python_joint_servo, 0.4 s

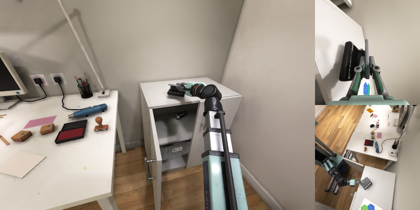R joints 7 119 60 57 51 -54 59, 739 64 444, 83 54 -16, 25 -9 97, 9. Torso joints 157. Base. Head 2 31. Camera 45 173 722, 86 3 -52, 3 -100 0
arm.servo_j([0.117, 2.081, 0.060, 0.057, 0.892, -0.947, 1.023])
arm.gripper.move(0.009)
torso.move(0.157)
base.move(0.000, 0.000, 0.000)
head.move(0.035, 0.541)

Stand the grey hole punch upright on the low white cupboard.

arm.servo_j([0.075, 2.014, 0.059, 0.056, 0.876, -0.818, 1.009])
arm.gripper.move(0.000)
